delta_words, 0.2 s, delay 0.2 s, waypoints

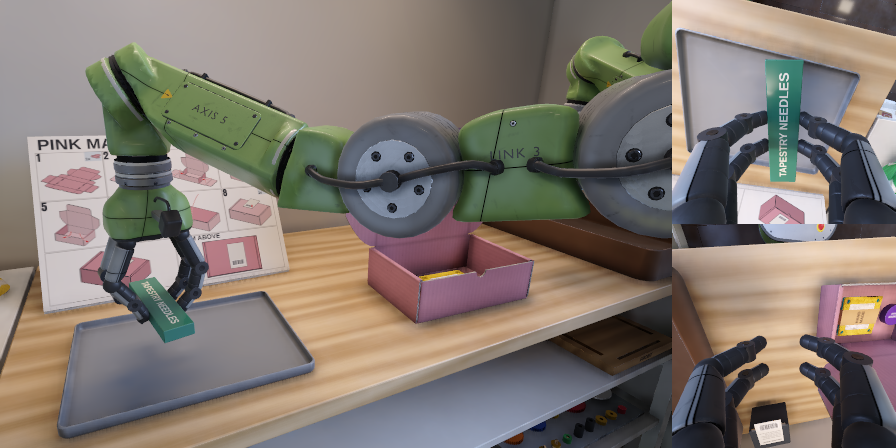R 434 185 824, -14 99 0, -90 -13 -41, 36, tips 18 -27 147, 18 26 146, -18 26 147, -18 -27 146. L -215 255 479, 0 100 1, -79 0 -61, 29, tips 18 21 146, 18 -23 146, -18 -23 146, -18 22 146. Base. Camera 353, 1 29 96, 100 -3 0

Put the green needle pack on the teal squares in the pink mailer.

R right 1 tipaway 0 open 1t500500500i500500500m500498499r500500500 L right 93 up 5 away 36 ccw 16 close 15t500485495i500522492m500523492r500477491 B500500500
